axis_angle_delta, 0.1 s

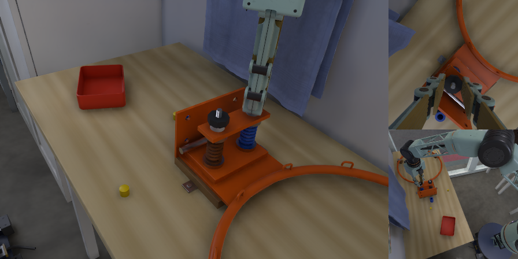R 690 757 162, 0 0 -100, 57 -82 0, 34. Camera 1007 358 465, -61 50 -62, 60 80 5

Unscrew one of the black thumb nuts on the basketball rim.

position: 0.0 0.0 0.0; rotation: 0.00 0.00 -1.00 5.0; gripper: 4.7
